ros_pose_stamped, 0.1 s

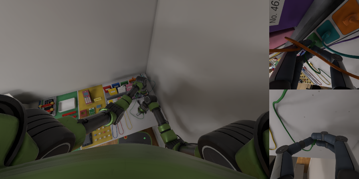R 346 -59 42, 4 -6 -100, 60 -80 7, 0, tips 0 -10 128, 12 2 129, -12 11 131. L 517 1 57, 8 40 -91, -44 -81 -39, 0, tips 0 1 139, 12 -13 148, -12 10 139. Base. Head 3 62. Camera 97 2 953, 47 2 -88, 5 -100 0
right_pose: {position: {x: 0.3461, y: -0.0593, z: 0.0424}, orientation: {x: 0.948, y: 0.316, z: 0.008, w: 0.034}}
right_gripper: {position: 0.0000}
right_thumb: {thumb_x: 0.0000, thumb_y: -0.0095, thumb_z: 0.1282}
right_index: {index_x: 0.0115, index_y: 0.0019, index_z: 0.1291}
right_middle: {middle_x: -0.0115, middle_y: 0.0114, middle_z: 0.1312}
left_pose: {position: {x: 0.5170, y: 0.0012, z: 0.0570}, orientation: {x: -0.952, y: 0.228, z: 0.006, w: 0.206}}
left_gripper: {position: 0.0000}
left_thumb: {thumb_x: 0.0000, thumb_y: 0.0007, thumb_z: 0.1389}
left_index: {index_x: 0.0115, index_y: -0.0130, index_z: 0.1476}
left_middle: {middle_x: -0.0115, middle_y: 0.0099, middle_z: 0.1395}
base: {forward: 0.0000, left: 0.0000, turn_left: 0.000}
head: {pan: 0.049, tilt: 1.080}

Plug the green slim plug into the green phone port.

right_pose: {position: {x: 0.3460, y: -0.0590, z: 0.0422}, orientation: {x: 0.948, y: 0.316, z: 0.007, w: 0.034}}
right_thumb: {thumb_x: 0.0000, thumb_y: -0.0077, thumb_z: 0.1273}
right_index: {index_x: 0.0115, index_y: 0.0017, index_z: 0.1289}
right_middle: {middle_x: -0.0115, middle_y: 0.0082, middle_z: 0.1294}
left_pose: {position: {x: 0.5169, y: 0.0018, z: 0.0528}, orientation: {x: -0.951, y: 0.229, z: 0.006, w: 0.206}}
left_thumb: {thumb_x: 0.0000, thumb_y: -0.0212, thumb_z: 0.1233}
left_index: {index_x: 0.0115, index_y: 0.0213, index_z: 0.1287}
left_middle: {middle_x: -0.0115, middle_y: 0.0237, middle_z: 0.1295}
base: {forward: -0.0001, left: 0.0001, turn_left: 0.000}
head: {pan: 0.048, tilt: 1.079}
